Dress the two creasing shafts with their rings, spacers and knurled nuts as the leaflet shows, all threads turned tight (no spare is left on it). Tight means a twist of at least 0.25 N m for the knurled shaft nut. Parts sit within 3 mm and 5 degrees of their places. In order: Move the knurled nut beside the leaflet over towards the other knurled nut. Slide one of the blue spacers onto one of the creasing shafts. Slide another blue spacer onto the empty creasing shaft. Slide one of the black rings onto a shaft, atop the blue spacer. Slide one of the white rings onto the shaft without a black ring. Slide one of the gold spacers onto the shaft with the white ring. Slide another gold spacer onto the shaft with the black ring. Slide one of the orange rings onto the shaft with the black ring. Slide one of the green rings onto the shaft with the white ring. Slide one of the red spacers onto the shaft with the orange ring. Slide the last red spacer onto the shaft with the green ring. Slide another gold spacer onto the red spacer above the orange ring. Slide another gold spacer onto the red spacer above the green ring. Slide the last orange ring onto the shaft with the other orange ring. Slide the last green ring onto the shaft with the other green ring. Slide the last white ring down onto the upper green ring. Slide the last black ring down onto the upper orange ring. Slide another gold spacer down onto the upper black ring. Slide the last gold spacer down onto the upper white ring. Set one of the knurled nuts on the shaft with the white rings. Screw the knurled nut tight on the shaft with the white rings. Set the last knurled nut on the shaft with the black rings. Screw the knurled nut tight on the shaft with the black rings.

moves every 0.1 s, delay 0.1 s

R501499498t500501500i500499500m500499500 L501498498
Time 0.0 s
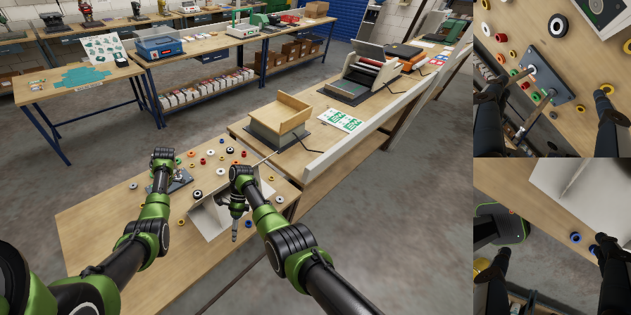C544 R500704366500600500518500598126t500425646i512574647m488574647e531625304 L421700414492588547480545413126t500575645i512426647m488426647e439638316 E511544

R507502499502500501500t500509500i500491500m500491500 L501497498500503501500
R517508502504501502500t500512500i500488500m500488500 L501495497500509503500
R533516505508501503500t500511499i500489499m500489499 L502491495501517506500
R548522508512501504500t500510499i500490499m500490499 L504486494501525509500
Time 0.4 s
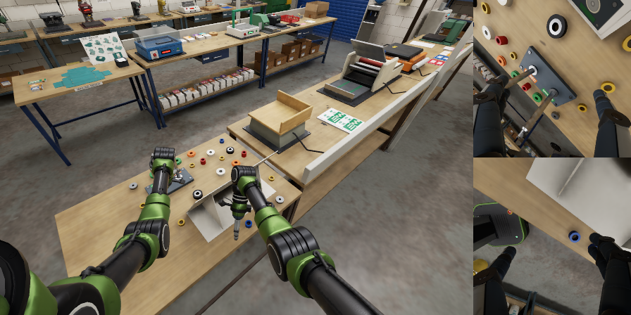C544 R503705367499600502519498598111t500435646i512563647m488563647e533627303 L421699413493588547474544414126t500575645i512426647m488426647e440638316 E511544

R559525507517498505500t500511500i500489500m500489500 L506483493502530510500
R564524504521494506500t500512500i500488500m500488500 L506480492501533510500
R559518500523488505500t500512500i500488500m500488500 L507478491501534509500
R550510497524483504500t500512500i500488500m500488500 L506476491501534509500
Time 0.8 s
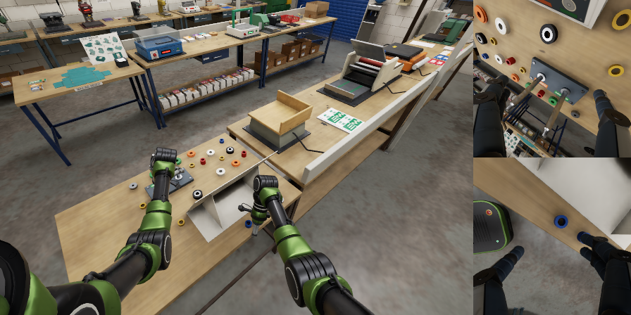C544 R522714370492597522516480597084t500449645i512550647m488550647e543640293 L422694412501587550441541430126t500575645i512426647m488426647e441643310 E511544

R536502497522478501500t500512500i500489500m500489500 L507476491501534508500
R524497497520475499500t500508500i500494500m500494500 L506475492501534508500
R513493498517473497500t500503500i500497500m500497500 L506474492501534508500
R506492499514472495500t500507499i500494499m500494499 L506474491501534508500
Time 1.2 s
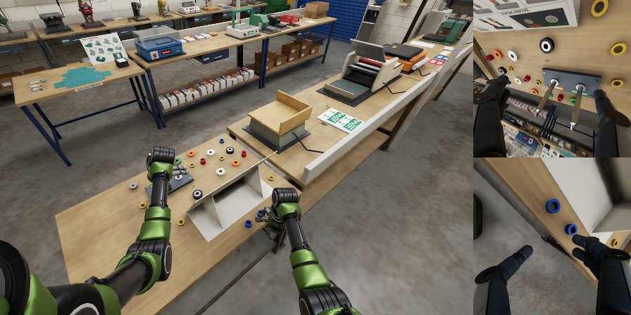C544 R534715370482589542492456589061t500461645i512539647m488539647e551651278 L424685409513587548415535460126t500575645i512426647m488426647e441647305 E511544

R501491500512471493500t500515497i500488498m500488498 L506473490501534508500
R497491500510470492500t500504500i500497500m500497500 L506471490501534508500
R495491501509470491500t500495501i500503501m500503501 L505471490501534509500
R493491501507470490500 L504470490501533509500
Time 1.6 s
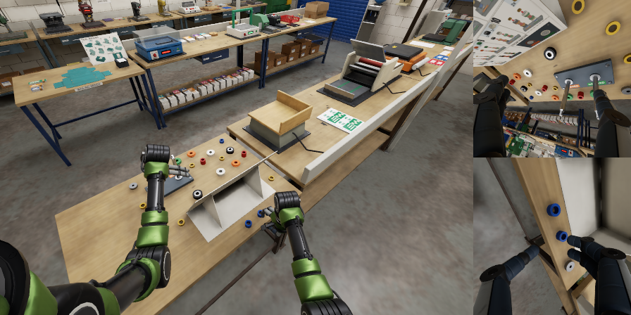C544 R534712371472584546460446574045t500470644i512532646m488532646e551654272 L427676406523588541403526498126t500575645i512426647m488426647e441649302 E511544

R493492502506470489500 L504470490501533510500
R492492503504470488500 L504469490502533510500
R492491505504471487500 L504469489502534510500
R493491505503472485500 L504469489502534510500
